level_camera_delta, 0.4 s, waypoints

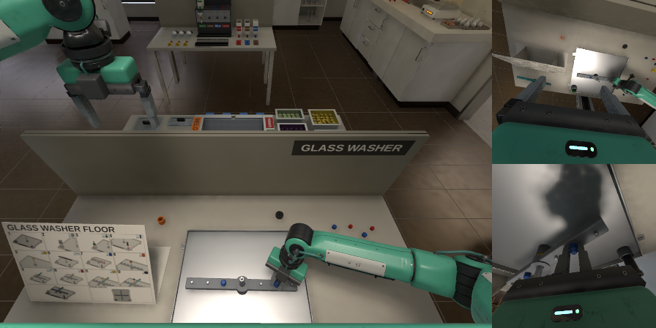R 98 790 195, -23 93 -29, 86 6 -50, 17. L -248 284 372, 0 100 0, 100 0 0, 110. Base. Head 0 48. Camera 868, 0 74 67, 100 0 0

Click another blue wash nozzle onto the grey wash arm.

R500514499500500500484 L500501502 B500500500 E501503
